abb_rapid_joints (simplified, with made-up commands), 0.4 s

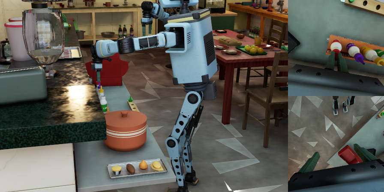R joints 100 41 -62 114 -80 115 -105, 388 -189 419, 0 1 -100, 0 100 1, 110. L joints 97 54 -99 84 -91 77 -114, 509 378 186, 0 0 -100, -58 82 0, 10. Torso joints 502. Base. Camera -724 2491 917, 37 -87 -33, -92 -39 0
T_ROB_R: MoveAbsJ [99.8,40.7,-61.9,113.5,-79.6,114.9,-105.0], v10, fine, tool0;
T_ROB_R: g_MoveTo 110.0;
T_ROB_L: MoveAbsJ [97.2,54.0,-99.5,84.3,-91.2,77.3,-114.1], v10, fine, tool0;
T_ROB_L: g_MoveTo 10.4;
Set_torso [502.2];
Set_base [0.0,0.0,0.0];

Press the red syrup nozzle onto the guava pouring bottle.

T_ROB_R: MoveAbsJ [99.8,40.6,-61.9,113.3,-79.7,114.9,-105.1], v10, fine, tool0;
T_ROB_L: MoveAbsJ [96.0,53.5,-99.6,83.4,-91.7,76.0,-114.4], v30, fine, tool0;
T_ROB_L: g_MoveTo 0.0;
Set_base [-0.1,0.0,0.0];
